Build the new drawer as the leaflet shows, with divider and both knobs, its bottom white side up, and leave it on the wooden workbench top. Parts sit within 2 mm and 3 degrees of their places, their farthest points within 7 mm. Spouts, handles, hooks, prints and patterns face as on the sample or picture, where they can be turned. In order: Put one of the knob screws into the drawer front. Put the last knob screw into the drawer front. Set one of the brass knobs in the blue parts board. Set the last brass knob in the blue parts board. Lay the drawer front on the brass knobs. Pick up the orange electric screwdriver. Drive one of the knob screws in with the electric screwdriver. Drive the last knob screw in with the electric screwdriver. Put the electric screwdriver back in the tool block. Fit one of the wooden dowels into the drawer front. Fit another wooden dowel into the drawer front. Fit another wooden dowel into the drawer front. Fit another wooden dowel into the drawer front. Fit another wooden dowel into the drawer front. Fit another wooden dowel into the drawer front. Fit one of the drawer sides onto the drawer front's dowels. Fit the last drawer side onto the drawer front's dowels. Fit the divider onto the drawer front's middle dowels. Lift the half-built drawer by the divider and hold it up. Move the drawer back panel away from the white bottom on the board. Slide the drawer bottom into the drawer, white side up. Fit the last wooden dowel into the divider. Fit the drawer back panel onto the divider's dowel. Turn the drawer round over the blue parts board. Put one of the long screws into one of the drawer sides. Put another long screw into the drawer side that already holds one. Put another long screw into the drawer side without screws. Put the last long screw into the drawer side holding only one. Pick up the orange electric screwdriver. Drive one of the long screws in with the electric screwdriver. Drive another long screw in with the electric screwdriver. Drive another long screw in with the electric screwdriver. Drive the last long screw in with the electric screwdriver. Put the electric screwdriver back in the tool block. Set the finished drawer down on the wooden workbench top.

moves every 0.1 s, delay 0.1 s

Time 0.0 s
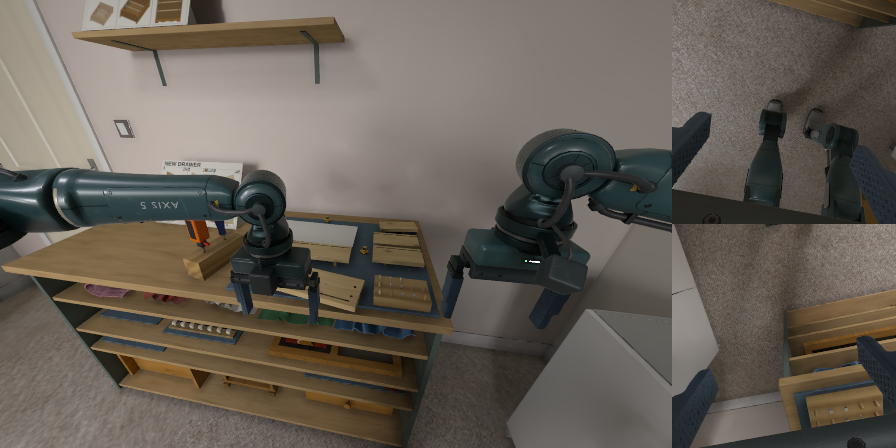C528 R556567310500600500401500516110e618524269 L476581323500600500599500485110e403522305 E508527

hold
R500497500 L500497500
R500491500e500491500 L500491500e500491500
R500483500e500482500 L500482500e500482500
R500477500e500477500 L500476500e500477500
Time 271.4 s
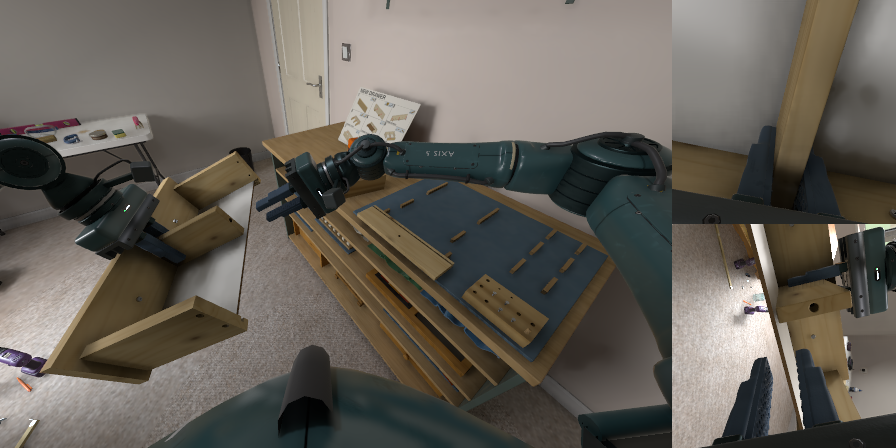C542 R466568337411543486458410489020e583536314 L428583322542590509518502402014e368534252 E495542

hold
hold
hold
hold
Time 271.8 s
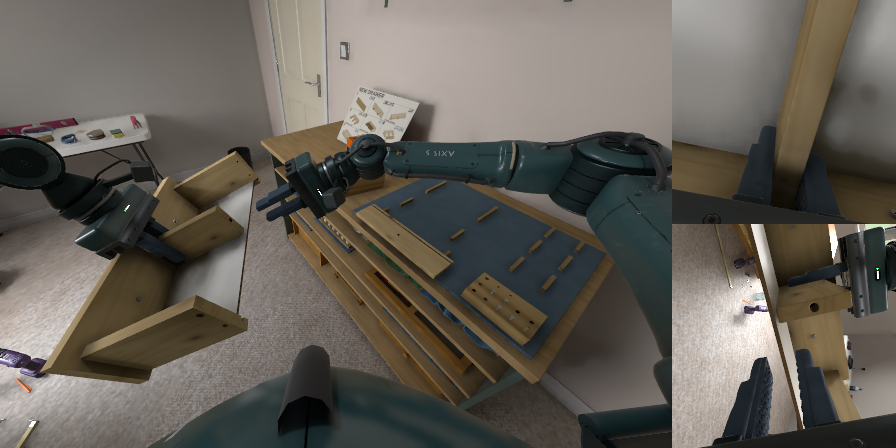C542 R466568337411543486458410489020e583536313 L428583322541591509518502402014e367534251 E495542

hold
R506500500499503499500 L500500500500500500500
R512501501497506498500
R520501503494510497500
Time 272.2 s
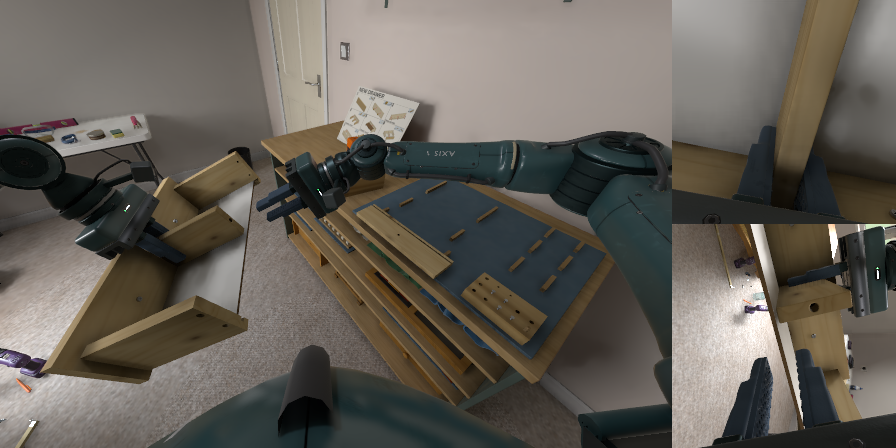C542 R467568337411543487457410491020e584535313 L428583322541591509518502402014e367534252 E495542

R527503504492513496500
R531503504492514496500
R532504504492515495500
R533504504491516495500
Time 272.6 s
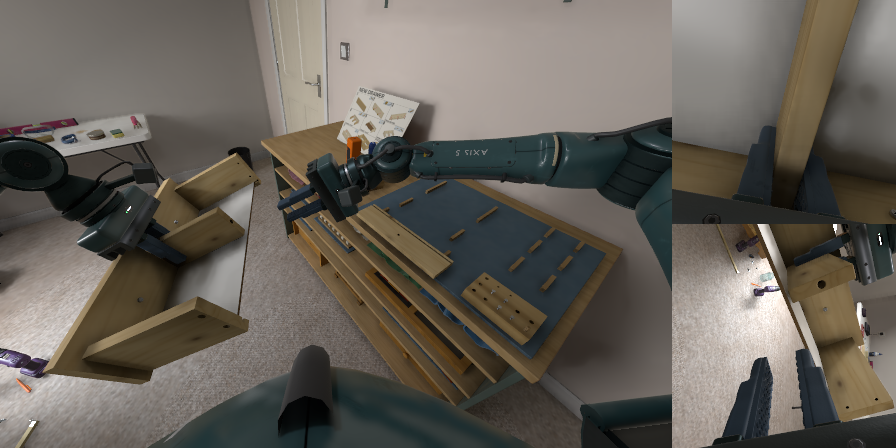C542 R477569339412547498453412508020e593529308 L428584322541591509518502402014e367534252 E495542

R533503504491516495500e517472482
R533504503491515495500
R532505503491515494500
R533506502491515494500
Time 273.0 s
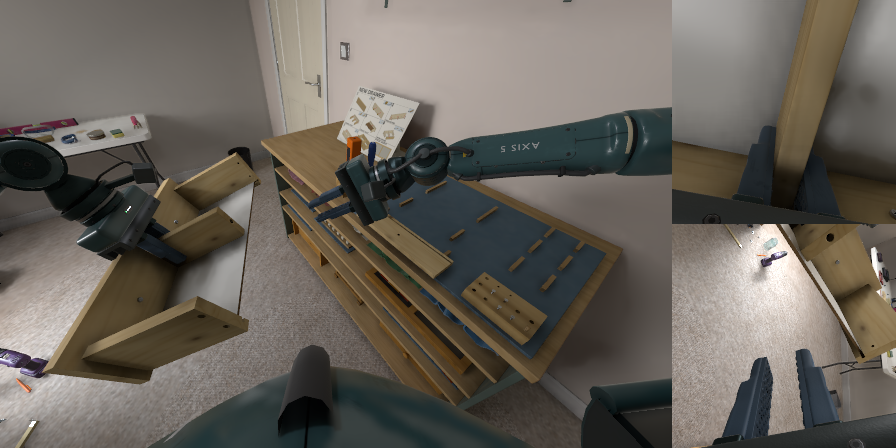C542 R492571341417554512452418531020e601518301 L428584322541591509518502402014e367534252 E495542

R533506502491515495500
R533507500491516495500
R532507499491516494500
R532508498491516494500
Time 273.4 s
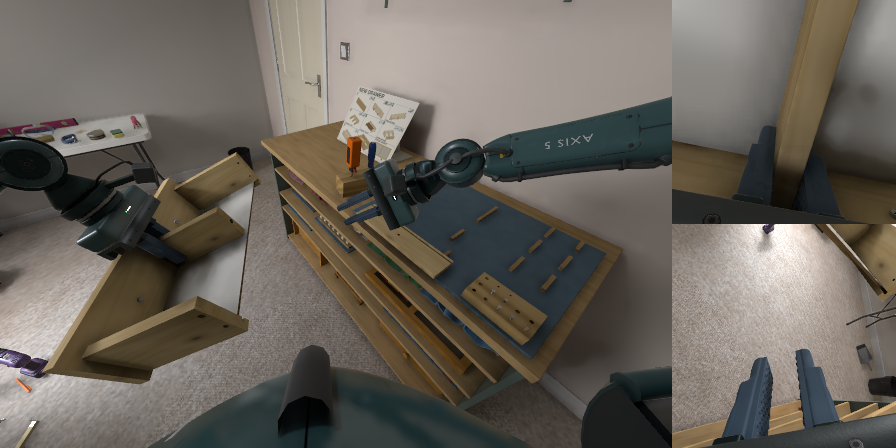C542 R506574341425562523456427553020e605508292 L428583322541591509518502402014e367534252 E495542

R532509497491515495500e510491483
R532510496492515495500e519507484
R533511495492516494500e522512484
R533511494491516494500e521513484
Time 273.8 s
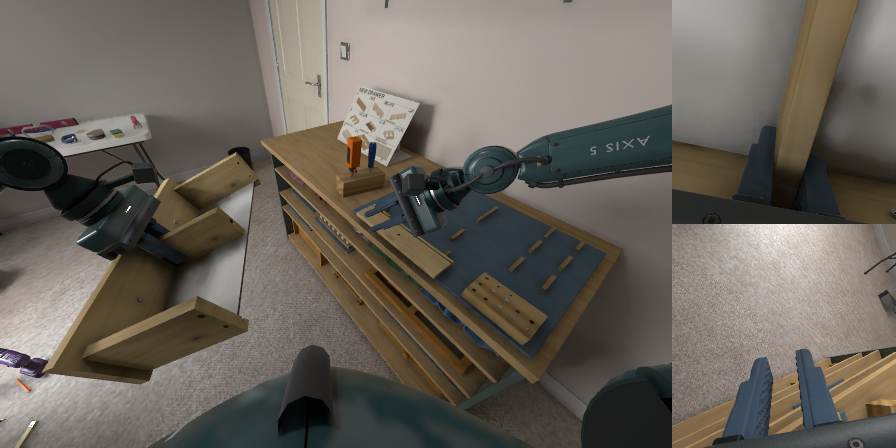C542 R520577340436571530465438571020e609503285 L428583322541591509518502402014e367534252 E495542

R532511493491516495500e518514485 L500497499
R532513492491516495500e519516484
R532513491491516495500e517517485
R531513489491516495500e515517485
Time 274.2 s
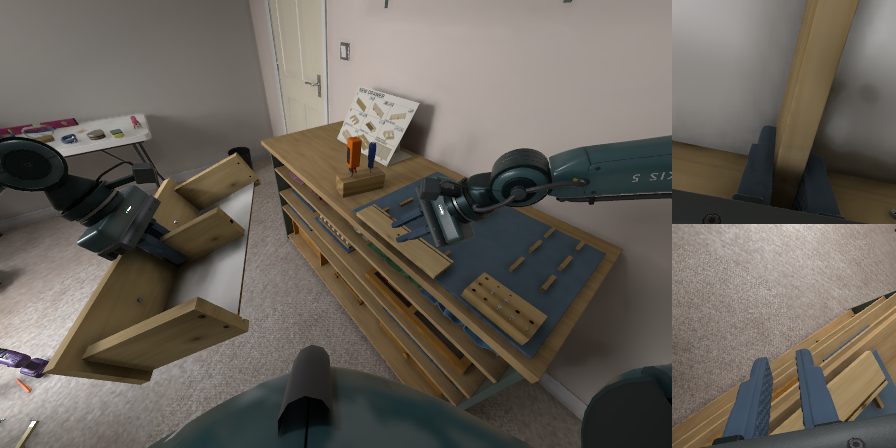C542 R534583337450579534480451585020e618510277 L428584322541591509518502402014e367534252 E495542

R531514488491516495500e516522484
R531514489491515495500e515526485
R532514488491515495500e514527484
R531515488491516494500e513526485
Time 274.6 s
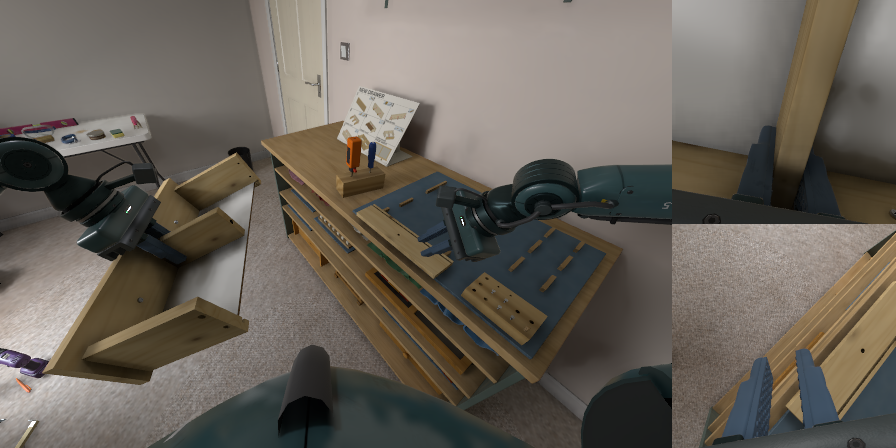C542 R548588332464587533498464593020e625519270 L428584322541591509518502402014e367534252 E495542

R531515488491516494500e510524486
R531514487491516495500e508521485
R531514487491515495500e507518485
R531515486491515495500e506517486
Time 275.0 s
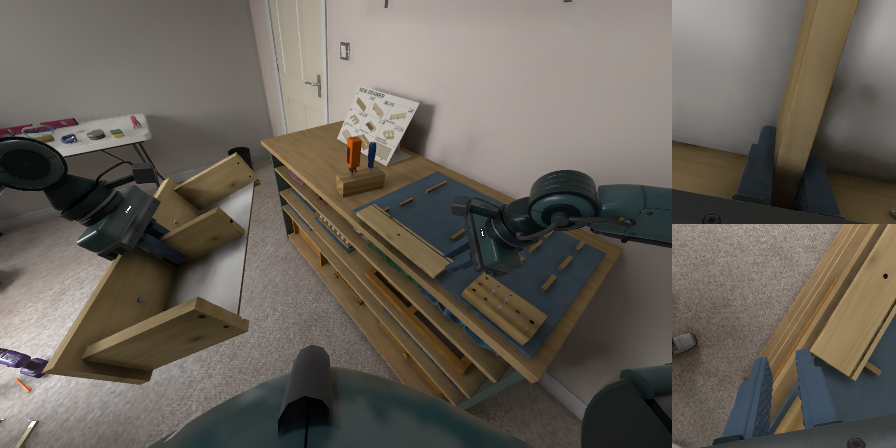C542 R561595327478593528519476595020e630530263 L428584322541591509518502402014e367534252 E495542

R531515486491516495500e505515487
R531515486491516494500e505512487
R531515486491516494500
R530515486492516495500
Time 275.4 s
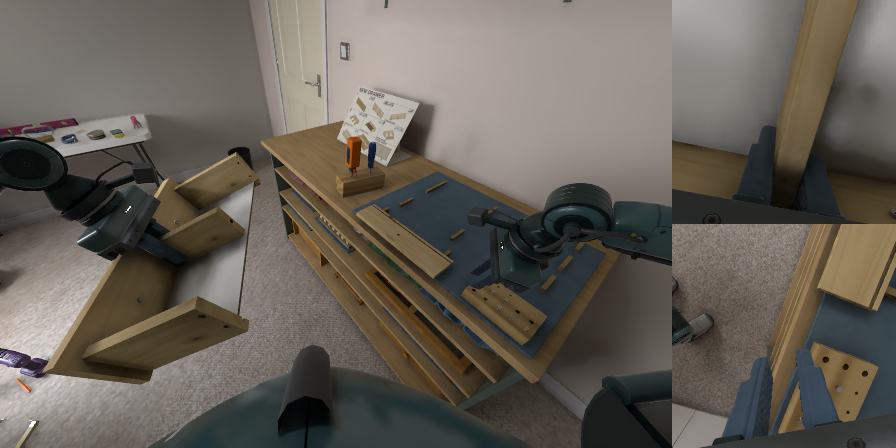C542 R574601320490598518540487591020e632537257 L428583322541591509518502402014e367534252 E495542

R530515485492515495500
R530515484491515495500
R530515484491516495500
R530515485491516495500
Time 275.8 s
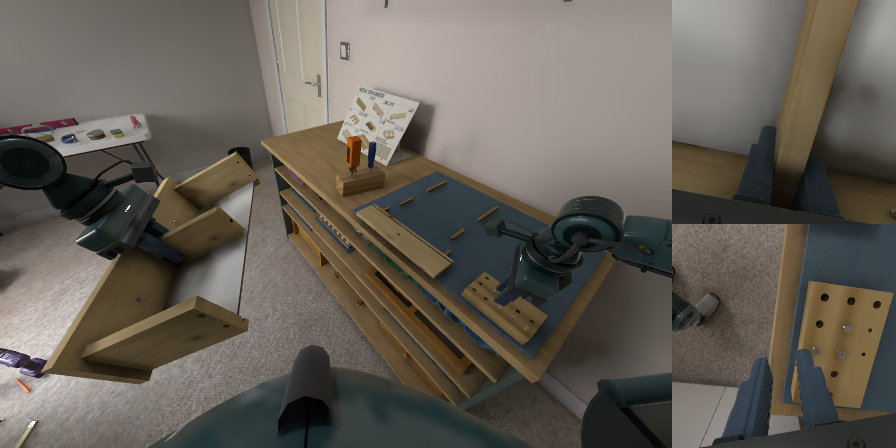C542 R588608314501600506559494580020e633540252 L428583322541591509518502402014e367534252 E495542

R530514485491516495500
R528514485491515495500
R525514486492513495500
R518516490495509497500e501498500
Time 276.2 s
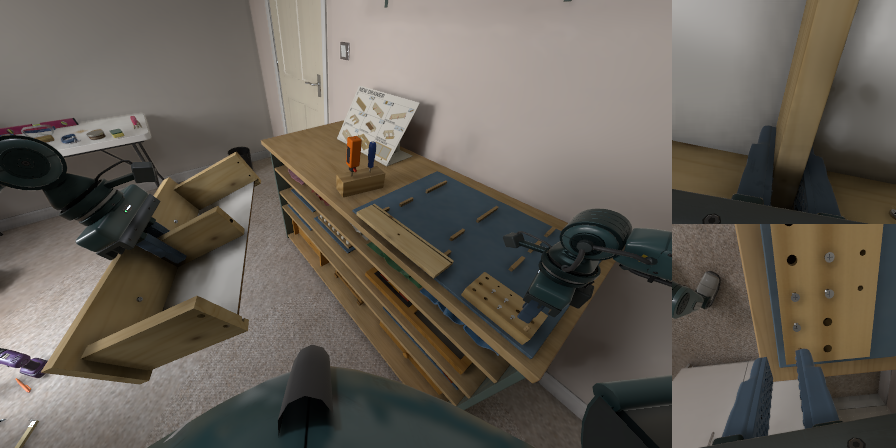C542 R600614307508599492576499564020e633542249 L428583322541591509518502402014e367534252 E495542

R510516495498505498500e500497503
R504510498499502499500e500498504
Re500500502
hold
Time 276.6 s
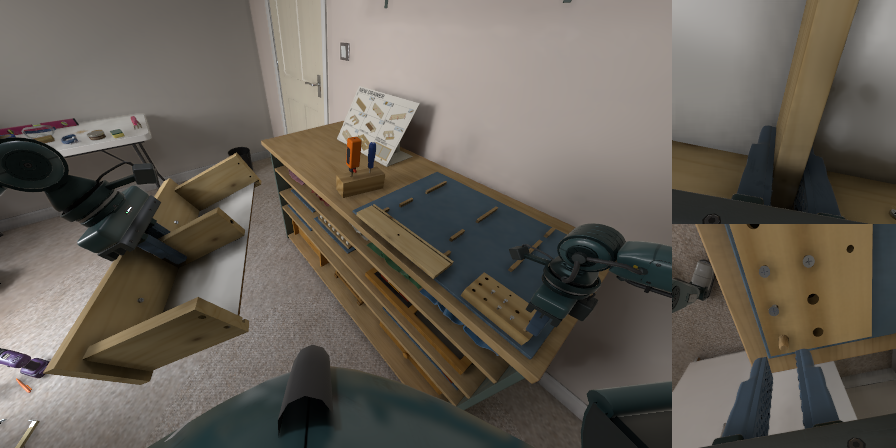C542 R606621304510598486582500557020e633541249 L428584322541591509518502402014e367534252 E495542

hold
R500505501
R500511502
R500513502
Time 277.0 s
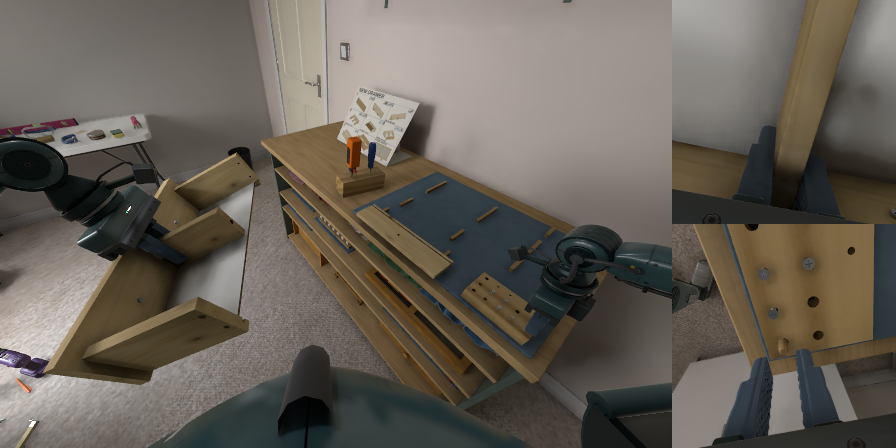C542 R606622304510598486582500557020e633541250 L428584322541591509518502402014e367534252 E495542

R500511501501500501500
R500507500
hold
hold
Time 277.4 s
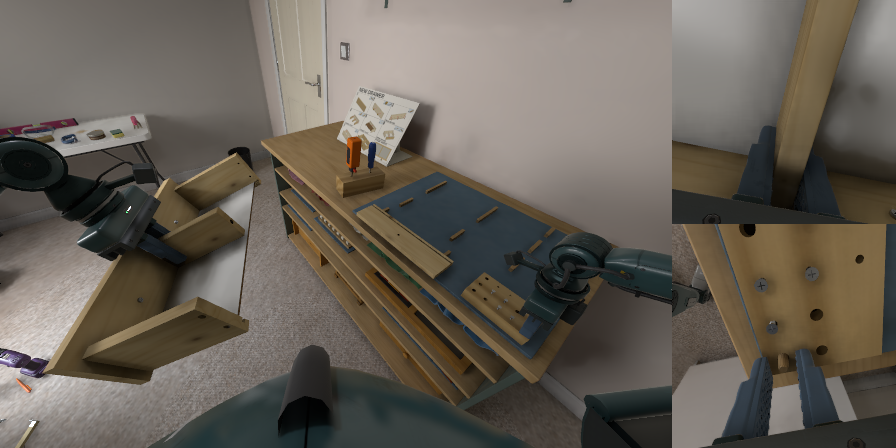C542 R605626305509599486582500557020e633541252 L428584322541591509518502402014e367534252 E495542

R500499499500500500480
hold
hold
hold
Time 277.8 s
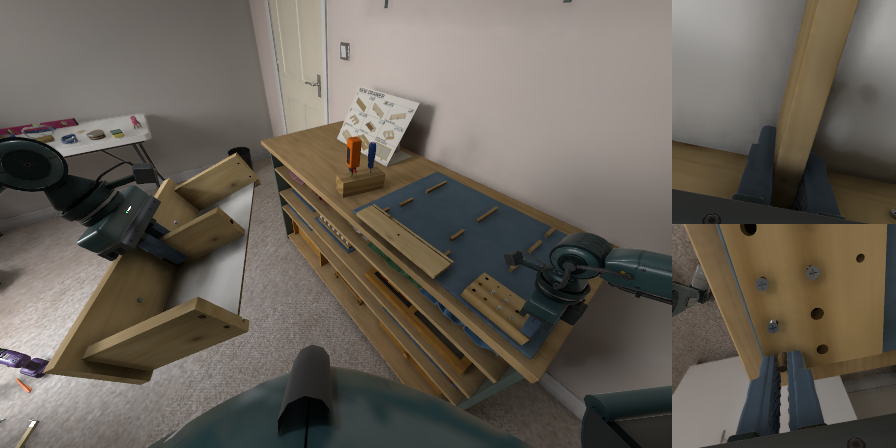C542 R605626305509599486582500557007e633541252 L428584322541591509518502402014e367534252 E495542

hold
hold
hold
hold
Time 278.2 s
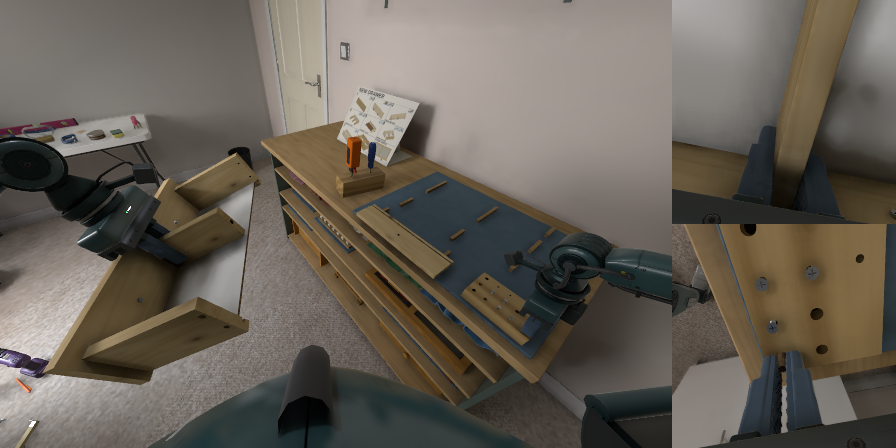C542 R605626305509599486582500557006e633541252 L428584322541591509518502402014e367534252 E495542

R501491500
R499481500
R492474501499500501500
R483473502498501504500
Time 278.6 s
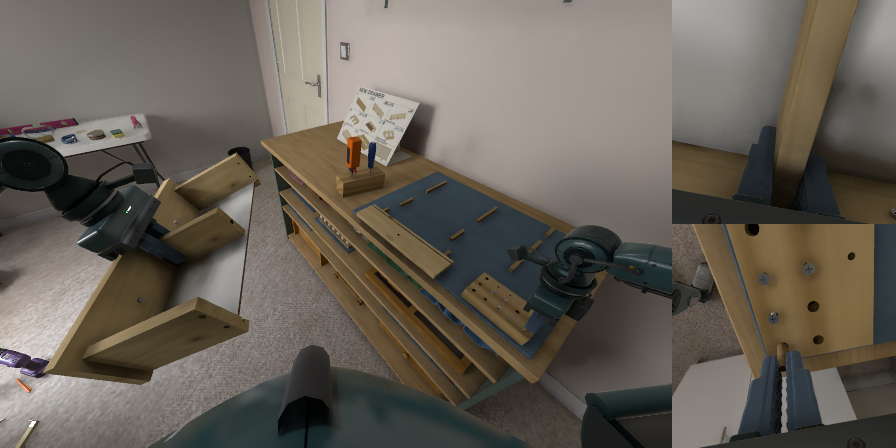C542 R605620305509599486582500557006e633541250 L428584322541591509518502402014e367534252 E495542

R467476504497503507500
R453478506496504510500
R447479507495504512500
R446479507495504513500
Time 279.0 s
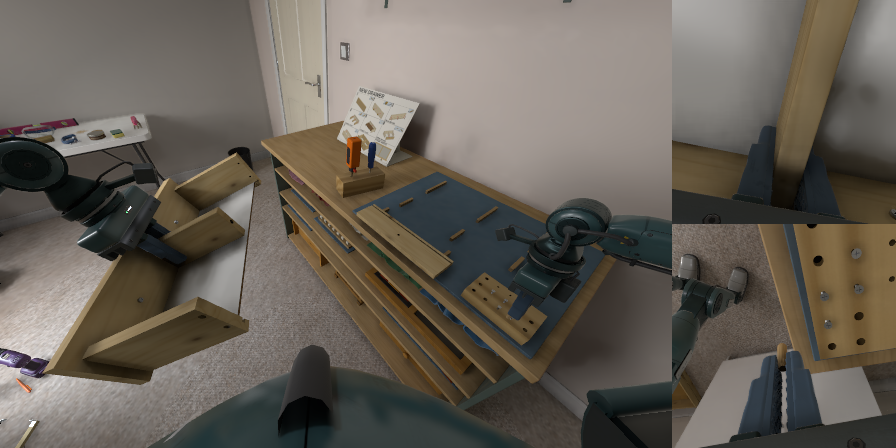C542 R589610307497598482584512553006e632539256 L428584322541591509518502402014e367534252 E495542

R446479507495504513500
R446479508495504513500
R445479508496504513500
R445478507496504512500
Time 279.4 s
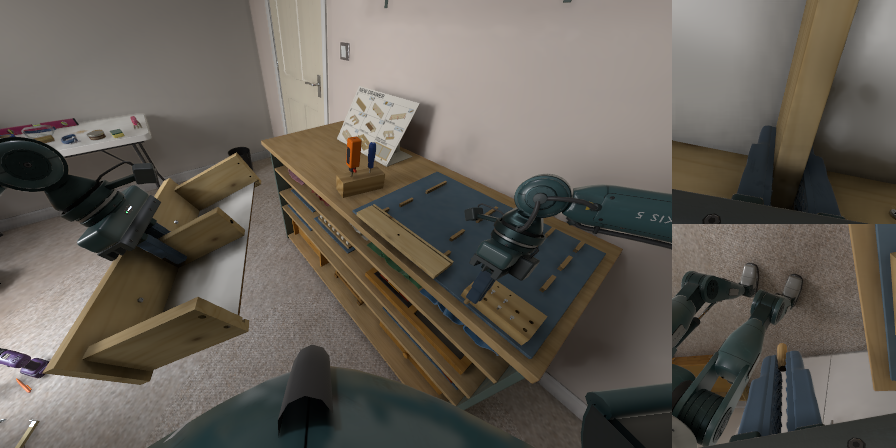C542 R565601311478594475583532547006e628534269 L428584322541591509518502402014e367534252 E495542

R446478507495505512500
R446478508495505513500
R447478509496504513500
R447478509496504513500
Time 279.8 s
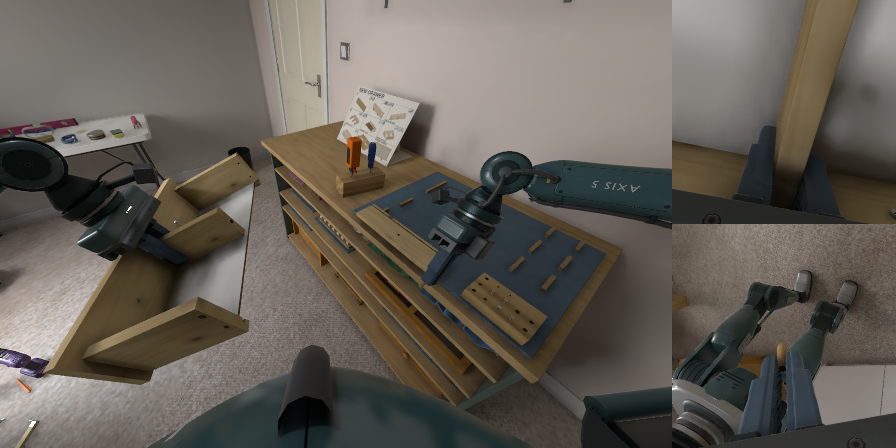C542 R541591315459587471578549539006e622532282 L428584322541591509518502402014e367534252 E495542

R447478508496505512500
R446477508496505512500
R446477509496504513500
R447478509495504513500
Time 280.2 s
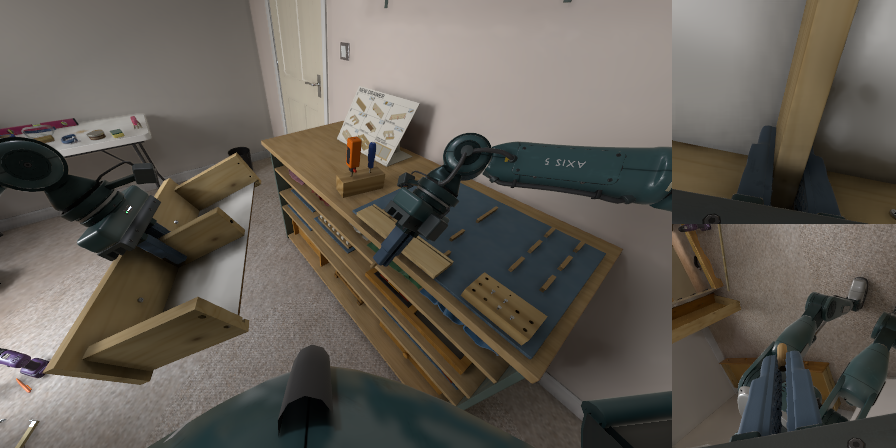C542 R517582319443576470570565531006e613531293 L428584322541591509518502402014e367534252 E495542

R447477509495505513500e473500523
R448477509496505512500
R447476509496505512500
R447477509496504512500
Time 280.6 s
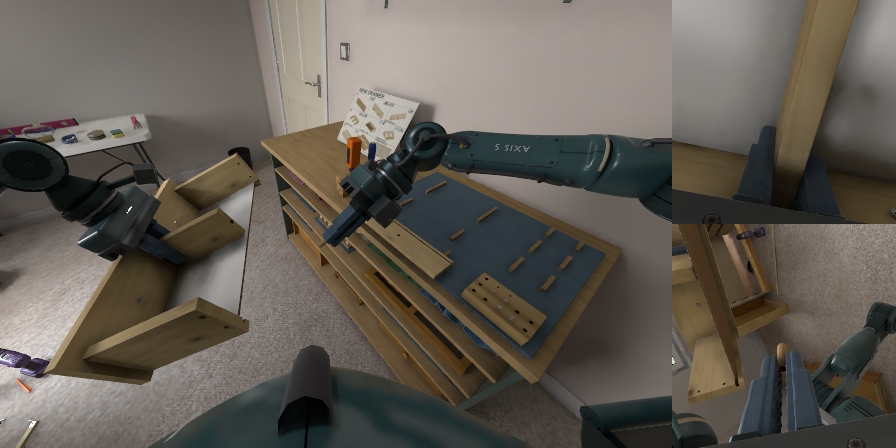C542 R494572323428562469559578521006e601531303 L428584322541591509518502402014e367534252 E495542

R448477510496504513500
R450478509496505512500
R457483506497504510500
R466490504498503507500
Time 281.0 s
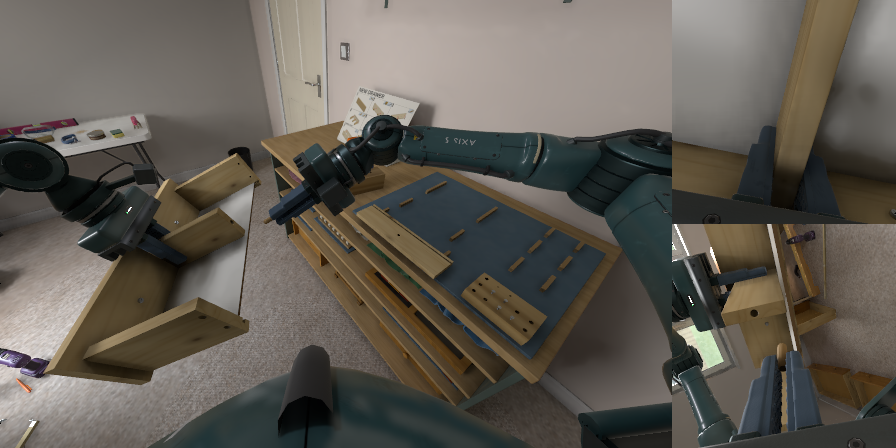C542 R471562327417547470545588513006e587535312 L428584322541591509518502402014e367534252 E495542

R476499501
R482504499
R491504499
R498502499
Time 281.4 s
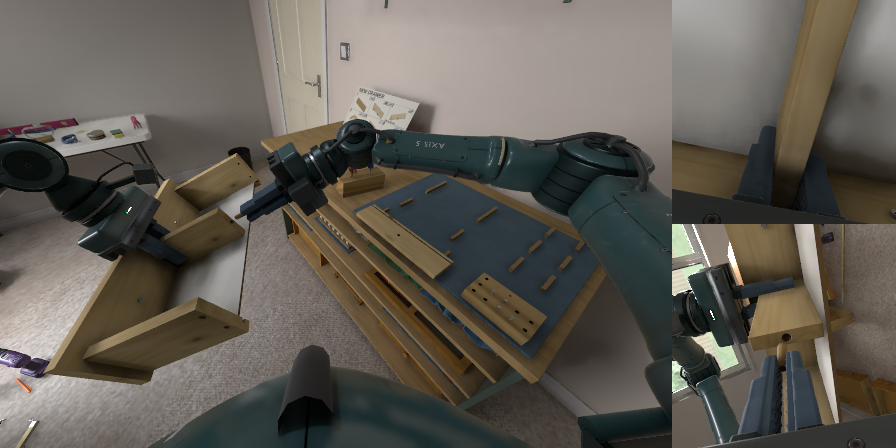C542 R461562328414542471541591511006e579537315 L428584322541591509518502402014e367534252 E495542

R501500499
hold
hold
R499503501
R499505502499500500500
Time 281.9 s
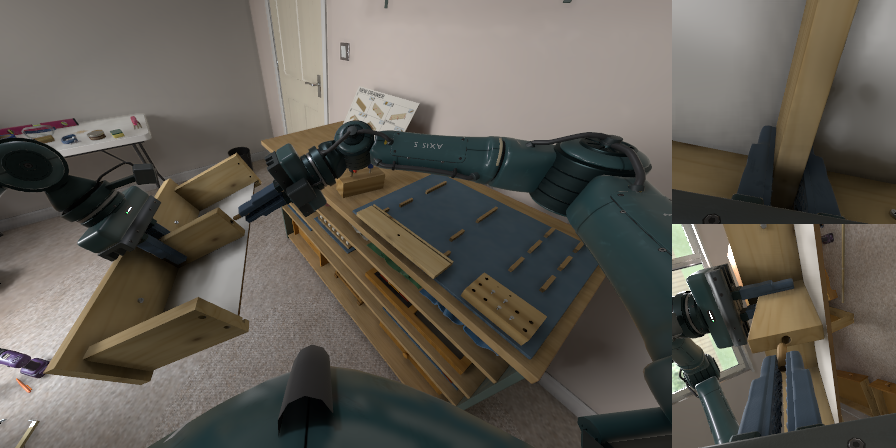C542 R461562328414543471541590511006e578537315 L428584322541591509518502402014e367534252 E495542

R498505500
R496502497
R494502497
R493503498
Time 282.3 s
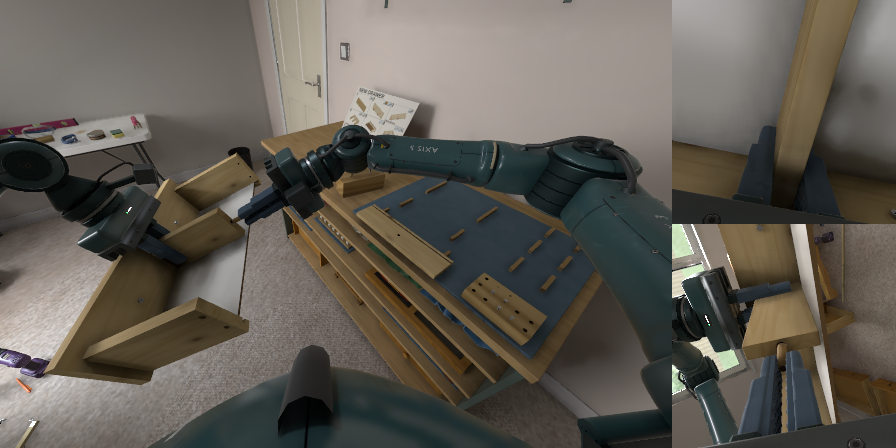C542 R460564328414542471541591510006e577538315 L428584322541591509518502402014e367534252 E495542

R493504499
R492504499
R494503498
hold
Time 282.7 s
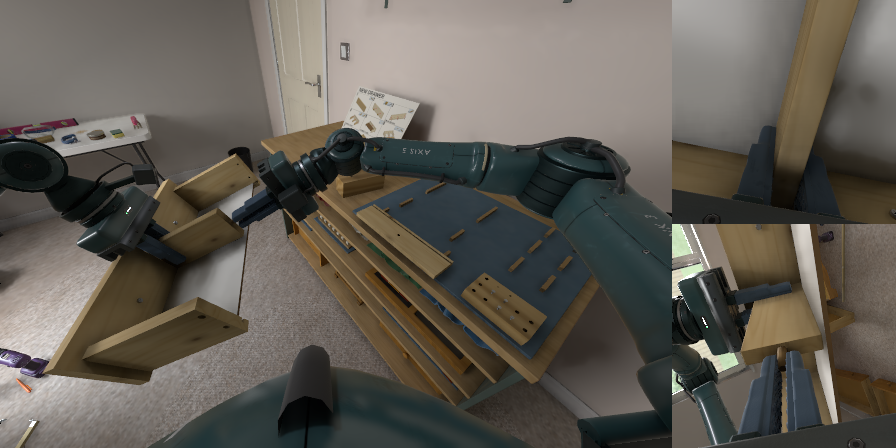C542 R457565328414542470541591510006e574539316 L427584322541591509518502402014e367535252 E495542

hold
hold
R500500499
R502499500500500500510
R502499500500500500508
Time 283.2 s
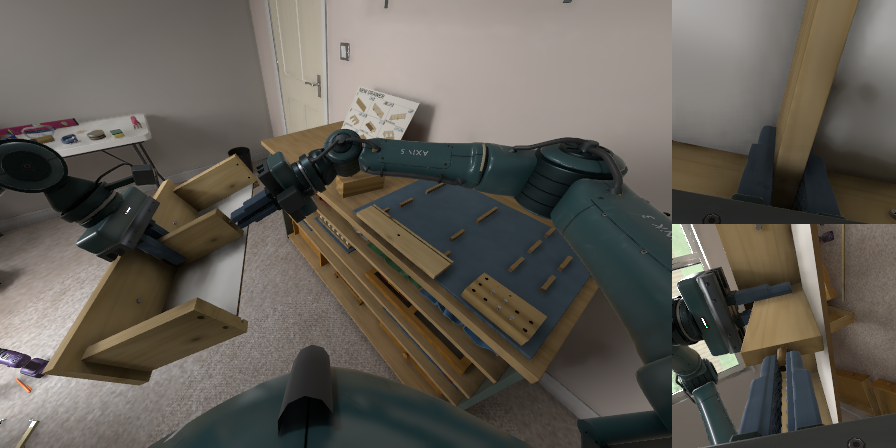C542 R457565327414542471541591510006e574539316 L428584322541591509518502402014e367535252 E495542

hold
hold
R501500499501501500500
R503499500501502501500
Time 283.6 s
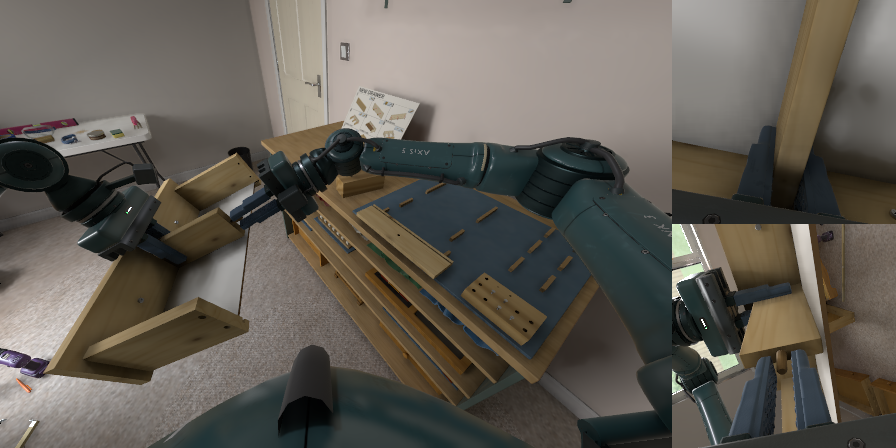C542 R457565328414542471541590510014e574539316 L428584322541591509518502402014e367534252 E495542

R505497501502504501500
R507496502503507501500
R507496502504509500500
R507496502504508500500
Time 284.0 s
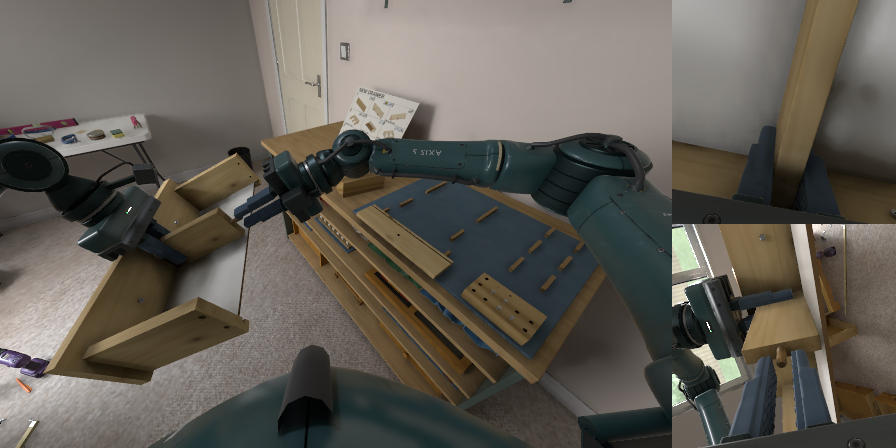C542 R460564328412542479541591510014e578537315 L428584322541591509518502402014e367534252 E495542

R506497501503506501500
hold
R501499501
hold
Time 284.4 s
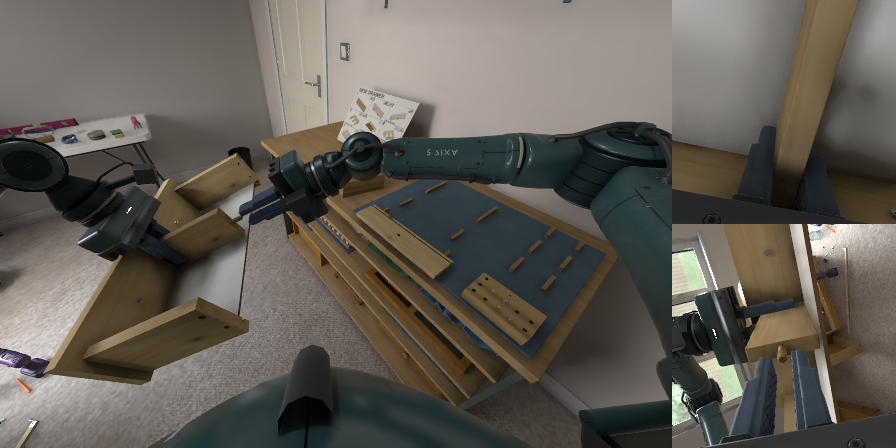C542 R461563329410542487541591511014e582533314 L428584322541591509518502402014e367534252 E495542

R500500499500500500486
hold
hold
hold
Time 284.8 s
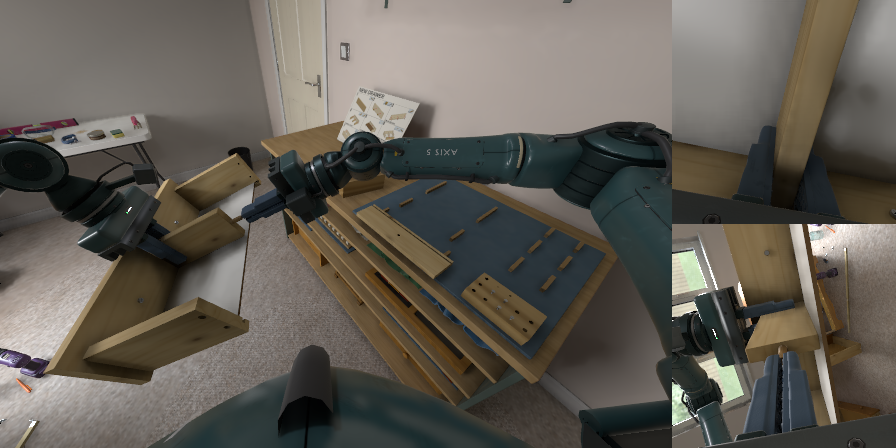C542 R461563329410542487541591511000e582533314 L428584322541591509518502402014e367534252 E495542

R499500499
R495502499
R492504499
R492504498
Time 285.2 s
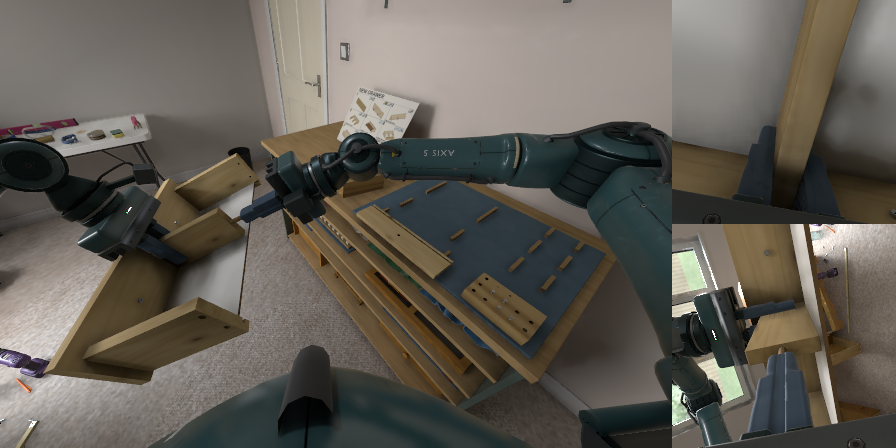C542 R460564329410542487541591511000e581533314 L428584322541591509518502402014e367534252 E495542

R493503498 L502496500
R493503497 L505494500
R494504496500499499500 L506493500501501499500
R494504495 L507493500
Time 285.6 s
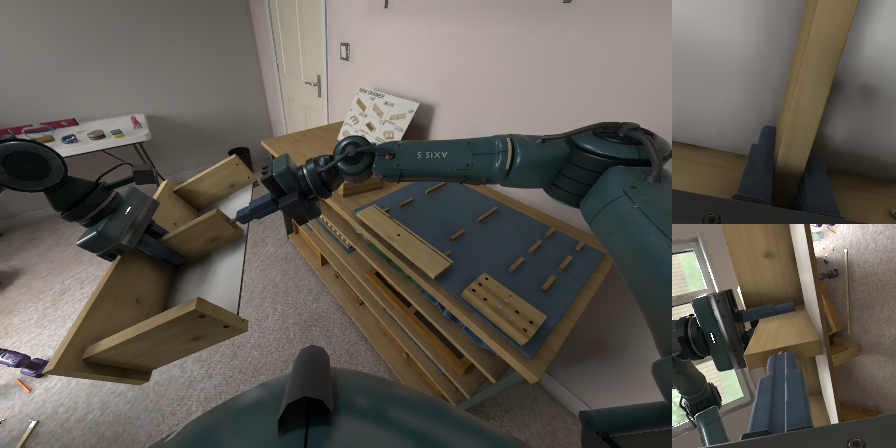C542 R458565329410542487541590511000e579533314 L427584322541591509518502402014e367535252 E495542

R493504495 L508492501502502498500
R491505494 L510491501502502497500
R490507493499499500500 L511490501502502496500
R489508493 L513489501
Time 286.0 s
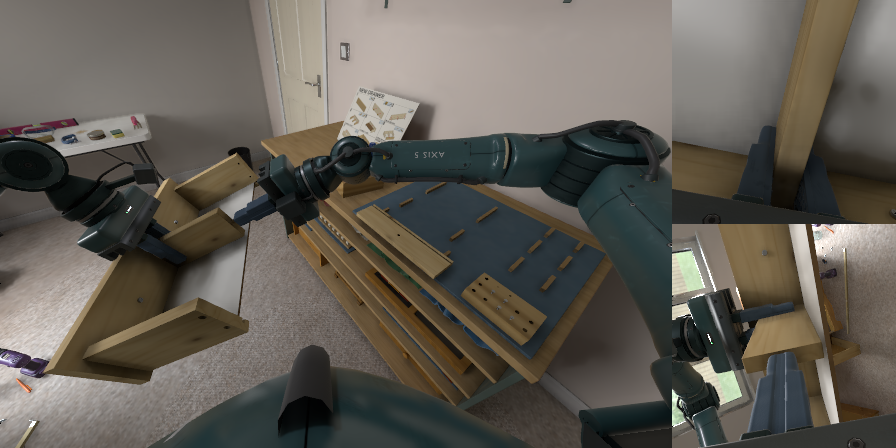C542 R457565328411543487542590511000e579533315 L428584322541591509518502402014e367534252 E495542

R488509492 L514488502502502496500
R486509491499498499500 L516487502503503495500
R485510489 L517486502
hold
